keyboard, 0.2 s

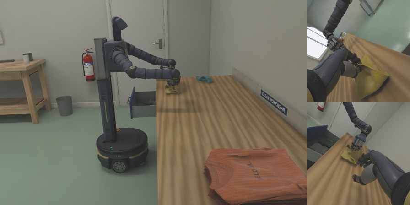R 133 574 1940, 2 93 38, 8 -38 92, 38, tips 15 20 124, 21 73 125, 4 74 125, -13 74 122, -28 76 109. L 117 619 2162, 9 95 -31, 33 27 90, 0, tips 16 -43 122, 20 -58 125, 4 -57 124, -12 -55 121, -27 -57 109. Base. Camera 1490, -2 34 94, 100 4 0

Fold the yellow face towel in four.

R> x1 L> a5 f1 s9 i5 e1 l2
